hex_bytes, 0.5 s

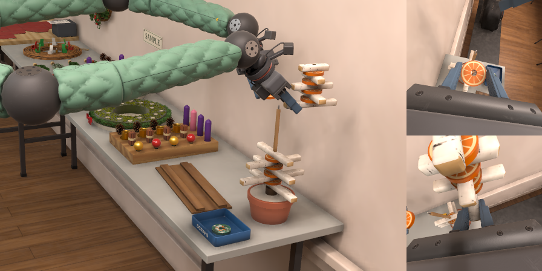R 246 513 1588, 68 70 21, 30 0 -95, 20. L 200 537 1772, 33 71 -63, -88 0 -47, 50. Camera 1628, 2 35 94, 100 -4 0

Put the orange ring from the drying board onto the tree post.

7FF8067FE800800800FFF9828009AE8008008008EA
